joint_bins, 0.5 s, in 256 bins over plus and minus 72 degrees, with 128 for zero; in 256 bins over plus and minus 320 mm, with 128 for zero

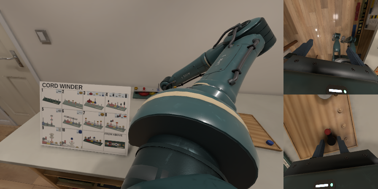R joints 41 126 -87 117 -85 61 163, 81 -567 35, -30 -3 -95, -13 99 0, 41. L joints -2 124 33 118 -46 96 -139, 306 294 338, 0 0 -100, 0 -100 0, 110. Torso joints 344. Base. Head -66 34. Camera 66 -81 491, 34 -75 -56, -91 -41 0

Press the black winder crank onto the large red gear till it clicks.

130 125 124 127 124 126 131 36 128 128 128 128 128 128 128 255 128 128 128 128 128 128
